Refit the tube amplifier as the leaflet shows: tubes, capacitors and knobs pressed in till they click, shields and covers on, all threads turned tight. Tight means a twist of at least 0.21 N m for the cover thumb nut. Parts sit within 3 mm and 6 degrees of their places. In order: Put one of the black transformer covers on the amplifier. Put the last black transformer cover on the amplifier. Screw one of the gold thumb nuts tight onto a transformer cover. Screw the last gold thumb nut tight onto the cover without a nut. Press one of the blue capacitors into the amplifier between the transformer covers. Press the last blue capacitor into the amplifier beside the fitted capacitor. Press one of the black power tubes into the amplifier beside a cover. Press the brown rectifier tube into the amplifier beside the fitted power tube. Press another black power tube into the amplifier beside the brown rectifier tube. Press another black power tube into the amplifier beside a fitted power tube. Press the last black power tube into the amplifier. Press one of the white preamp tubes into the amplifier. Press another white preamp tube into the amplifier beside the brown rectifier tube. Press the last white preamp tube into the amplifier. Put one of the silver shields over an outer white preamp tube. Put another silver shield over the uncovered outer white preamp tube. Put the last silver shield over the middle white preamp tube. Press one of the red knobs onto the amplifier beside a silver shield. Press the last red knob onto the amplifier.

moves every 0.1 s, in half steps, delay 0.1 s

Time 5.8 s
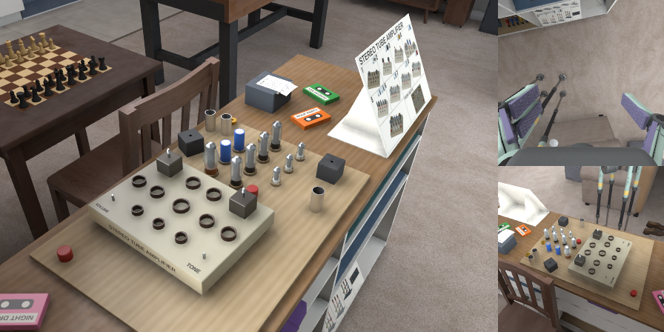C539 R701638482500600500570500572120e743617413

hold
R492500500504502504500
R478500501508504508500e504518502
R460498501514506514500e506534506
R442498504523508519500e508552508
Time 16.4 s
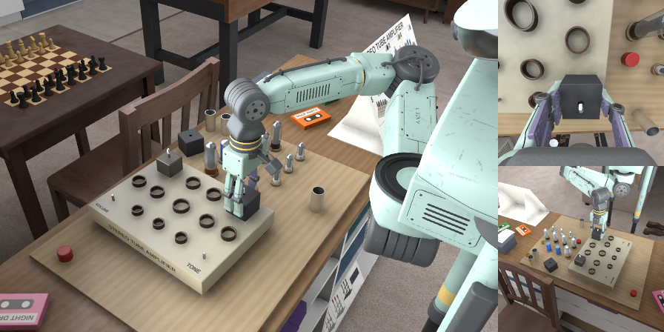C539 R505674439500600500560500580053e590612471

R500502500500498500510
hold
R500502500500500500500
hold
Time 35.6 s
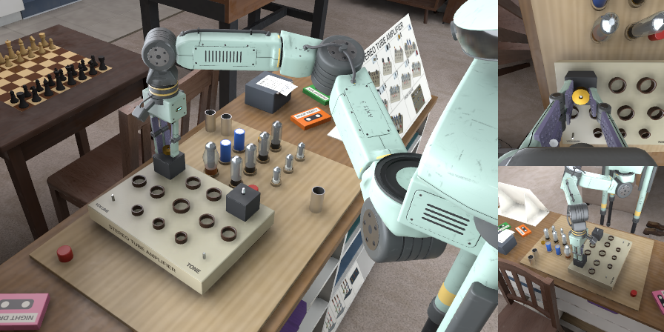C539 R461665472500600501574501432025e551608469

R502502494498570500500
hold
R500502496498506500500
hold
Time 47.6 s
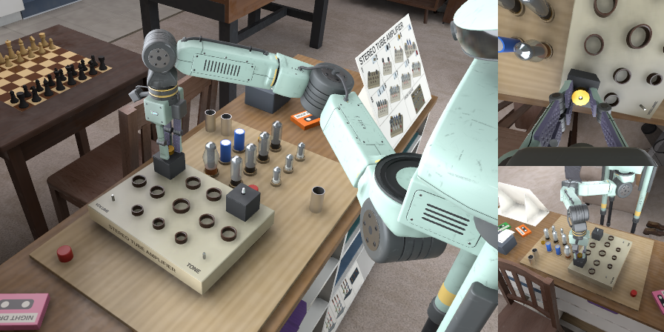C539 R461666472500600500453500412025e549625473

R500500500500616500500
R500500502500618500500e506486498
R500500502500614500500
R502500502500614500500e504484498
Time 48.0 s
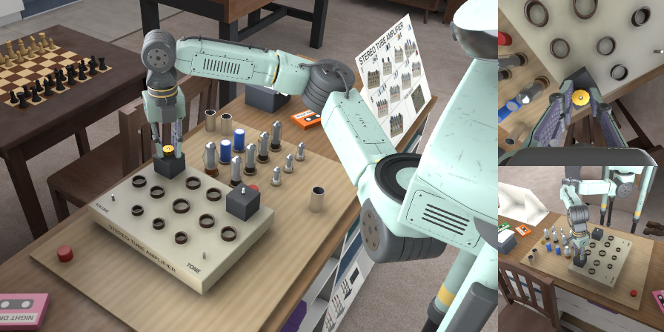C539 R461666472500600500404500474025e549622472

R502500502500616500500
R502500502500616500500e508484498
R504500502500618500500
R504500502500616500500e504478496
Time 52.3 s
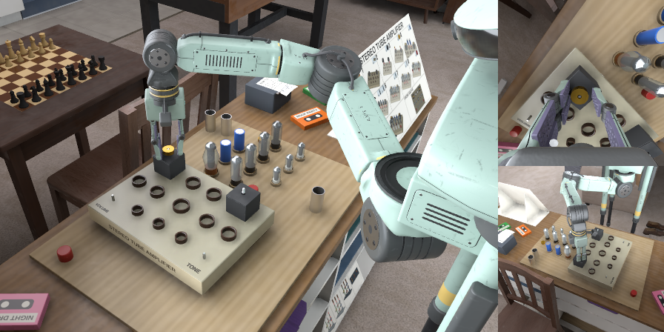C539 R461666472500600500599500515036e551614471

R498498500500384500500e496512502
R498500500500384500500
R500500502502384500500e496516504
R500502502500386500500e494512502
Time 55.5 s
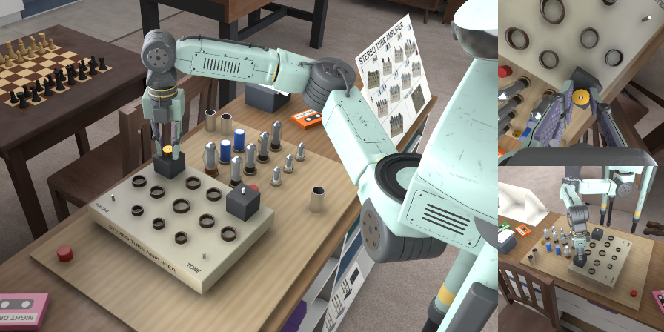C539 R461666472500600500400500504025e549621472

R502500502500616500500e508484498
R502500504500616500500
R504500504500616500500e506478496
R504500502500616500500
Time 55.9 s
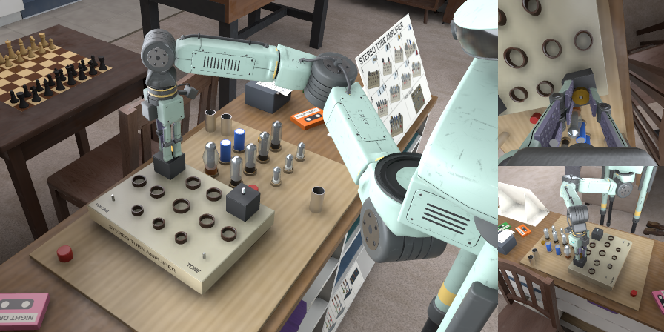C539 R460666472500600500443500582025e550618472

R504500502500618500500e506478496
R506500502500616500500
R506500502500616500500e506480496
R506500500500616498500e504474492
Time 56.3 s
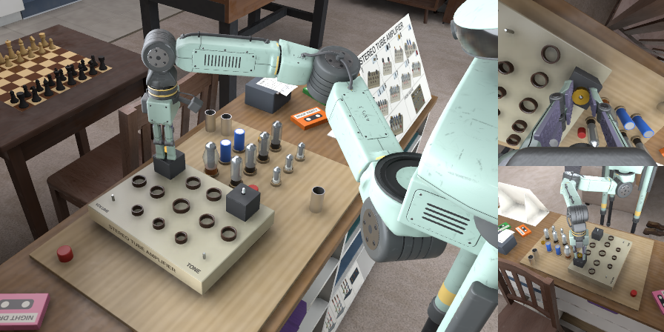C539 R460666472499600500522500598025e551614471

R506500500500616498500
R506500500500616498500e504480494
R506500498500616498500
R506500498500618500500e502498500
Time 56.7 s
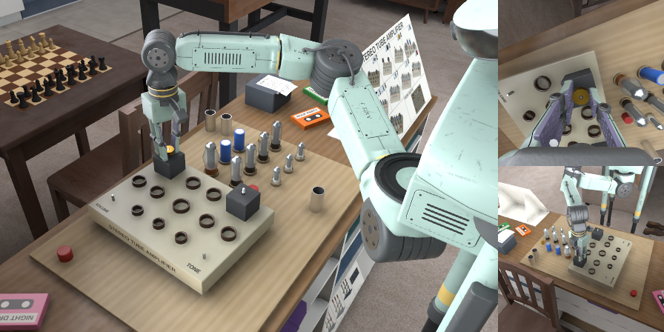C539 R460666472500600500580500560025e551610470

R506500498498616500500
R506502498498614500500
R504502496498616500500e502504502
R504502496500618500500
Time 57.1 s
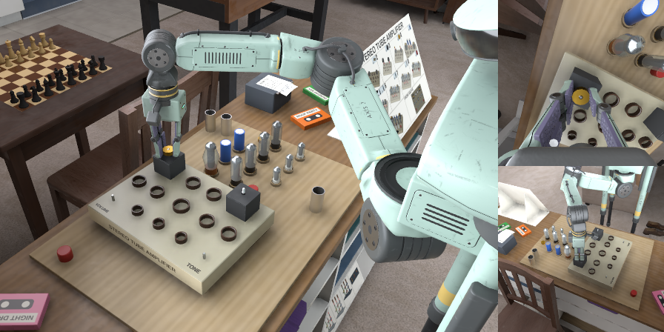C539 R461666472500600500596500472025e551609469

R502502496500618500500
R502502496498616500500e502480494
R502502496498608500500
R502502496500570500500
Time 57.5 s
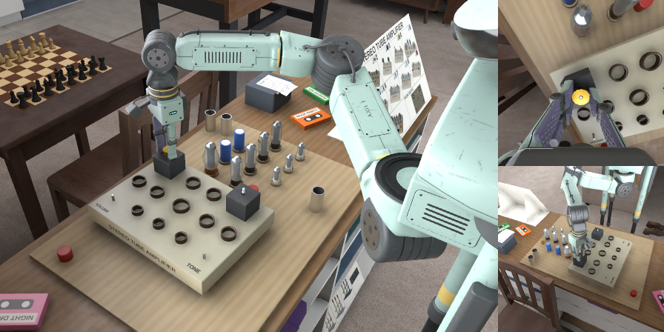C539 R461666472500600500545500411025e551608469

R502502498500530500500
hold
hold
R500500500500500500500
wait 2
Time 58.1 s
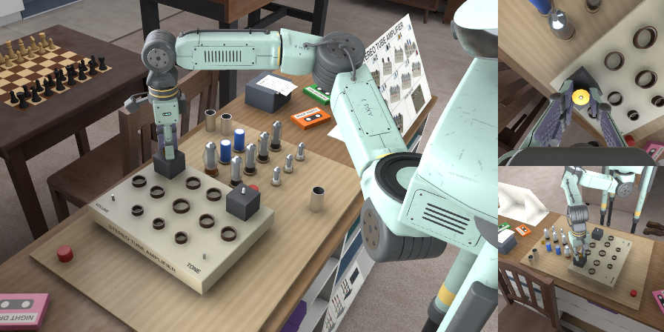C539 R461666472500600500524500403025e551606468

hold
R500500498500496500511
R500500498500492500500
R500500498500480500500
R500500500500464500500
R502502500500432500500
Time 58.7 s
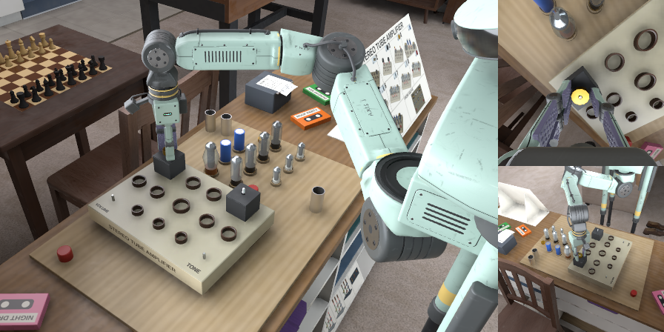C539 R461666472500600500527500404031e551606468

R502502500500404500500e500520508
R500500500500388500500
R500500500500386498500e496516504
R500502502500384498500
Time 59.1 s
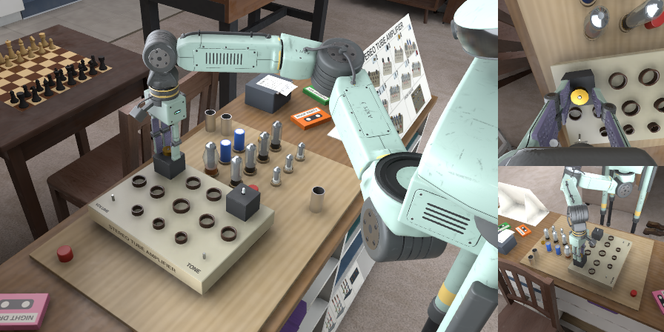C539 R461666472500600500571500430036e551610470

R500502502500386500500
R500500502500388500500e500520506
R500500500500388500500
R500500502500386500500e498516504
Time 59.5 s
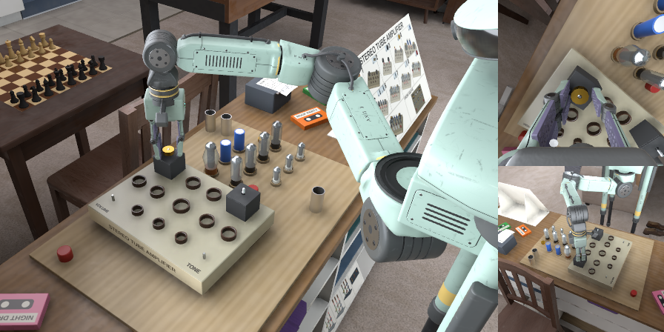C539 R461666472500600500599500514036e551615471

R500502500500388500500
R500502502500386500500e494512502
R498500500500386500500
R498502502500384500500e496512502
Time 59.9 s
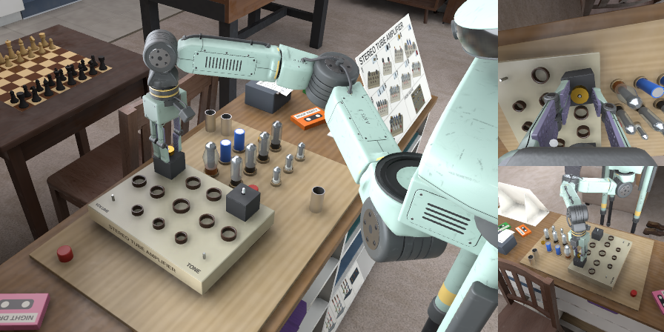C539 R461666472500600500567500574036e550618472

R498502500500388500500
R498502500500386500500e498514502
R498502498500384500500
R498502500500384500500e498508500
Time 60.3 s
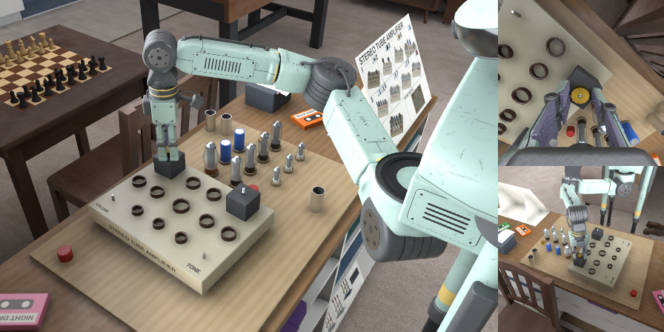C539 R461666473500600500483500599036e550621472

R498502498500384500500
R498502498500384500500
R498502498500384500500e498512502
R500502500500386500500
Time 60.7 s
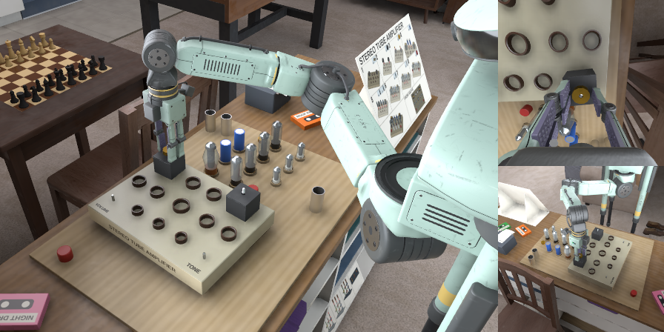C539 R461666472500600500423500563036e549624473

R500502500500386500500e504492500
R500502498500386500500e504482498
R500502500500386500500
R500502498500384500500e498502500
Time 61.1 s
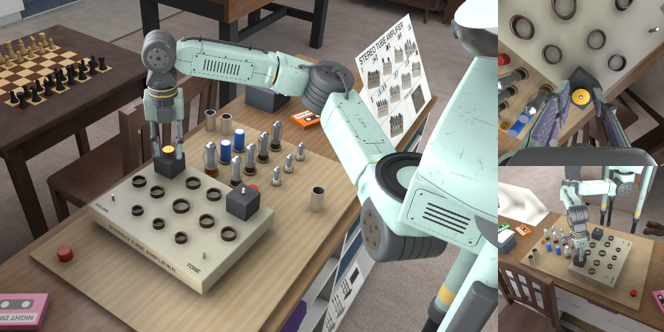C539 R461666472500600500402500479036e549623473

R500502500500394500500
R502504500500430500500
R502508500500468500500
hold
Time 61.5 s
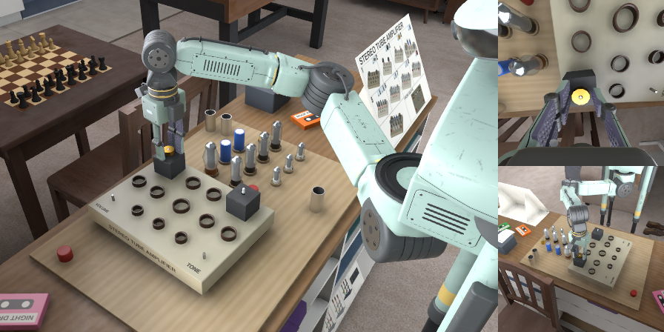C539 R461666472500600500439500421036e549624473

hold
R500506500500502500490
R500504500500506500490
R500504502500520500490
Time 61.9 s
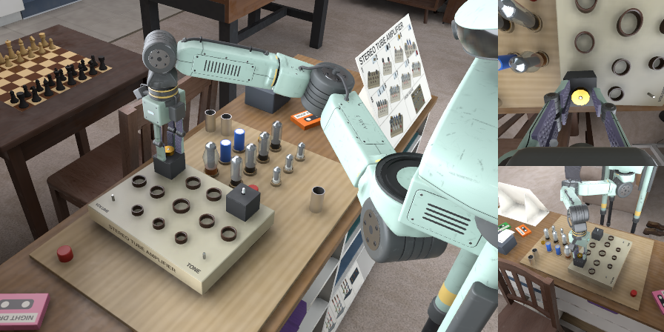C539 R461666472500600500442500418036e549624473

R498504500500538500490e500496500
R498504502500570500490
R498504502500600500500e502488498
R500504502500618500500
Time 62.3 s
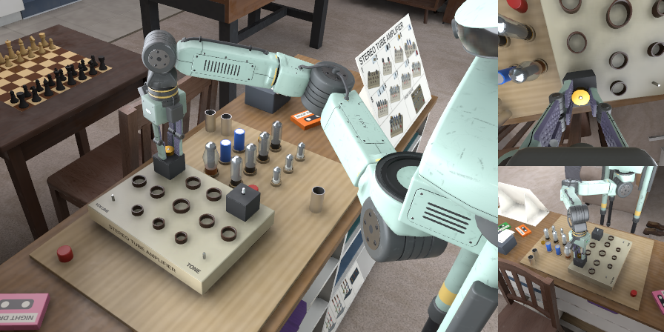C539 R461666472500600500424500436025e549624473

R500504504500622500500e504484498
R500504504500624500500
R502504504500622500500e504484498
R502504504500624500500
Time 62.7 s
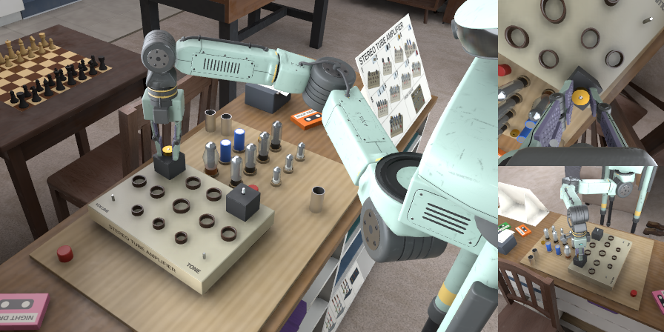C539 R460666472500600500401500511025e549621472

R502504504500622500500e506484498
R504504504500618500500
R504504502500612500500e506484498
R504504502500606500500
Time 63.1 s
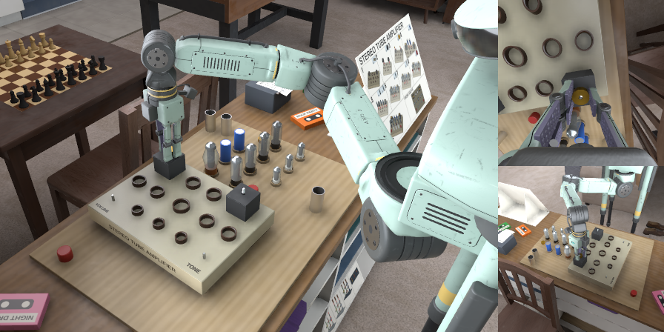C539 R460666472500600500441500581025e550618472

R504504502500600500500e506482496
R506504502500590500500
R506504502500582500500
R506504500500576500500e506486498
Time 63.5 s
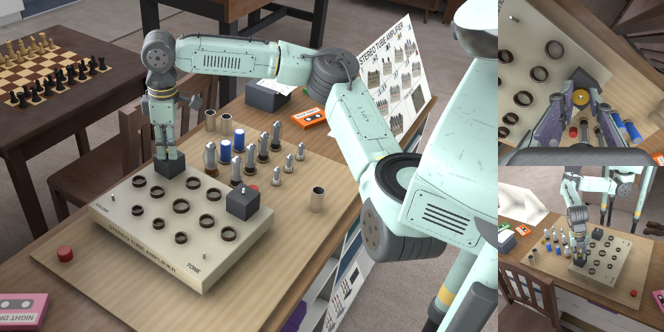C539 R460666472500600500498500600025e550615471

R506504500500570500500
R506504500500566500500
R504504500500562498500
R504504500500560498500e502488496
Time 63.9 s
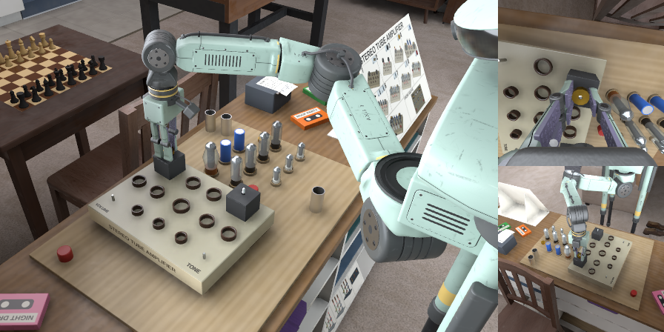C539 R460666472499600500550500587025e551613470

R504504500500556498500
R504504500500554500500
R504504498500552500500
R504504498500550500500e504484496
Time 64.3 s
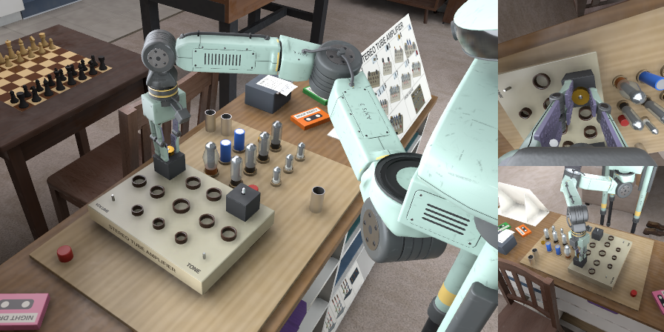C539 R461666472500600500579500562025e551611470

R504504498500546498500
R504504498500536498500
R504504498500524500500
R504504500500518500500
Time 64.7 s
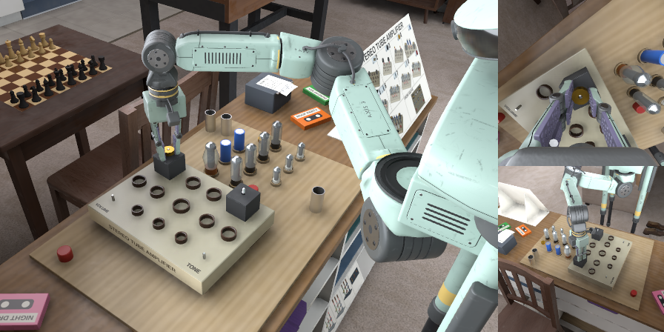C539 R461666472500600500593500537025e551609469

R502504500498518498500
R502504500498518498500
R502504500500516500500
R502504500500516500500
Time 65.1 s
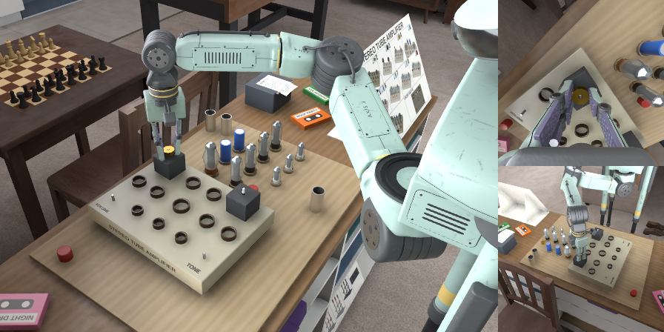C539 R461666472500600500596500528025e551608469

R504504500500516500500
R502504500500516498500e500506502
R502504500500516498500
R502504500500518500500e500514506
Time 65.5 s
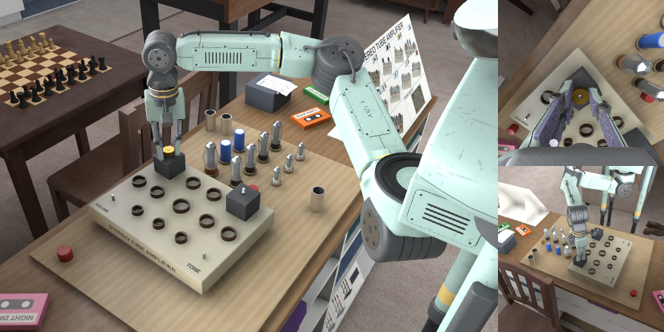C539 R461666472500600500598500519025e551608469

R502504500500518500500
R502504500500526500500
R502504500500536500500
R502504500500544498500
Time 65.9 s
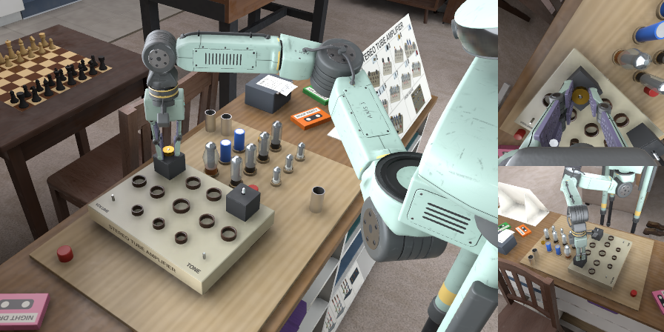C539 R461666472500600500600500510025e551610470

R502504500500542500500
R502504500500532500500
R502504500500524500500
R502504502500518498500
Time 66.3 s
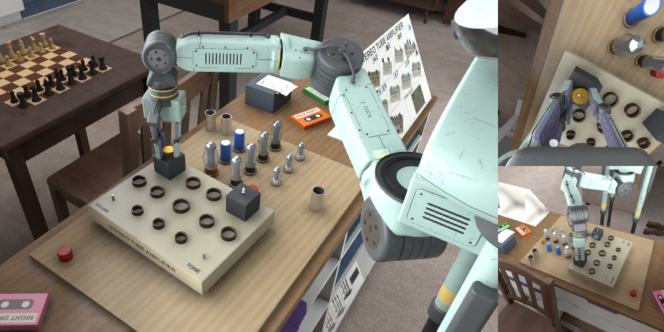C539 R461666472500600500599500484025e551609469

R502504502500516498500
R504504502500516500500
R504504502500520500500
R504504502500528500500
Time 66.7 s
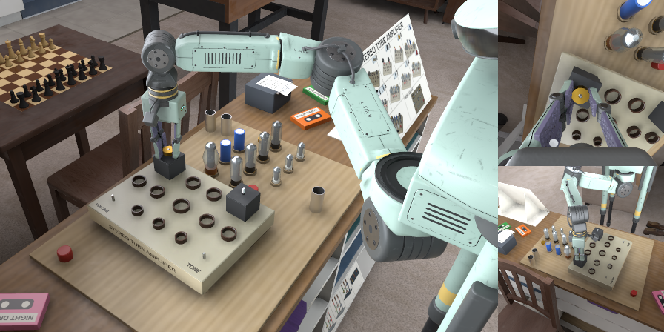C539 R461666472500600500596500473025e551609469

R504504502500536498500
R504504502500542498500e500514504
R504504502500544498500
R504504502500546500500
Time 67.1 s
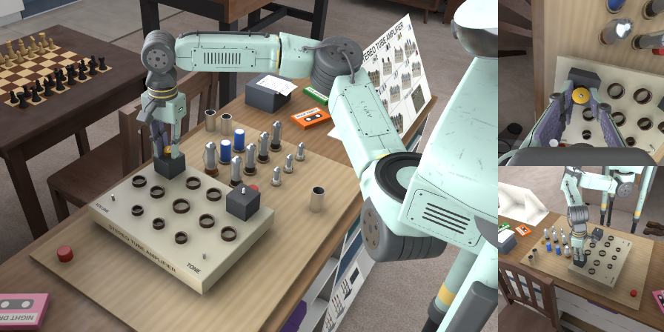C539 R460666472500600500589500454025e551609469

R506504502500544500500
R504504500500536500500
R502504500500522498500
R502504500500518498500
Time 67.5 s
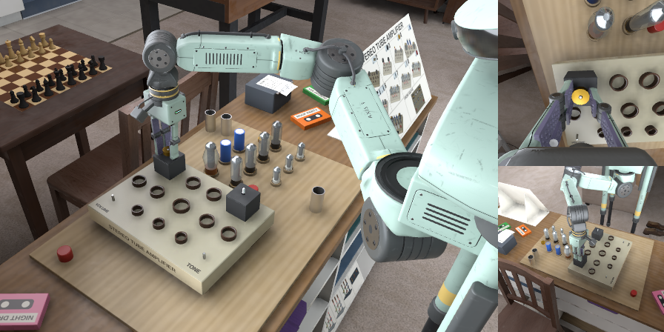C539 R461666472499600500575501434025e551610470

R502504500500516500500
R502504500500516500500
R502504500500518500500
R502504500500528500500
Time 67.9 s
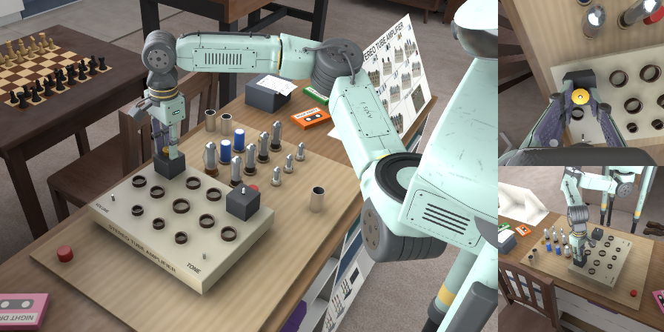C539 R461666472500600500567500426025e551609469

R502504500500538500500e502492498
R502504500500544498500
R502504500500542498500
R504504500500540500500e502488496
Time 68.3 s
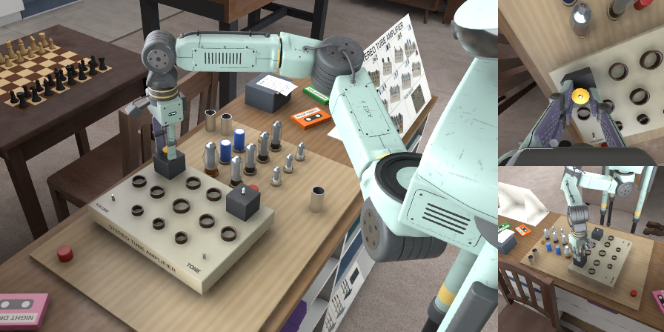C539 R460666472500600500550500413025e551608469

R504504500500536500500
R504504500500524498500
hold
hold
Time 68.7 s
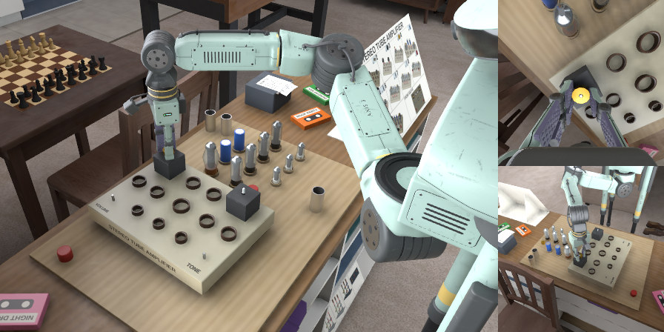C539 R460666472500600500531500405025e551607468

R500500500500500500500
hold
hold
hold
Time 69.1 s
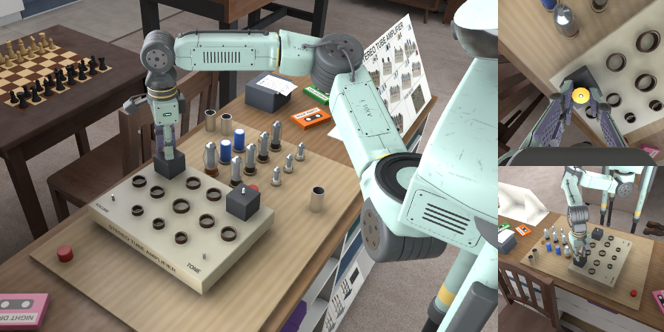C539 R460666472500600500531500405025e551607468

R504502500500502500511
R506504500500500500500
R506504500500486498500
R502504500500468498500
R500504500500440500500
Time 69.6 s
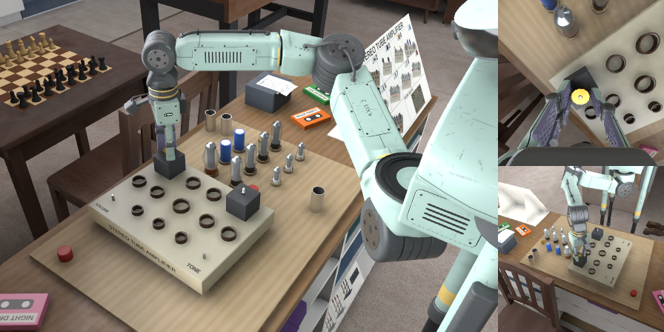C539 R461666472500600500532501405034e551607468

R500504500500418500500e502516506
R502502502500408500500
R502502504500402498500
R502502504500402500500e500518506
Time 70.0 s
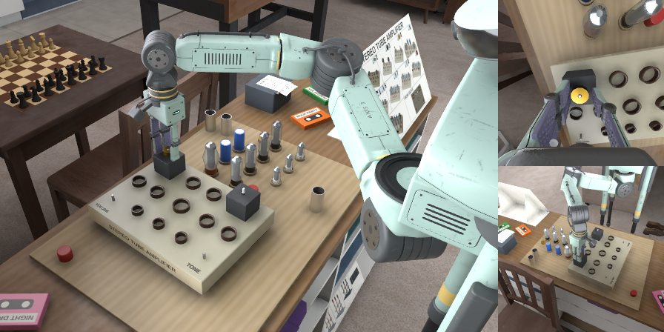C539 R461666472500600500570500429036e551610470

R500502502500408500500
R500504500500440500500
R500506500500472500500
hold
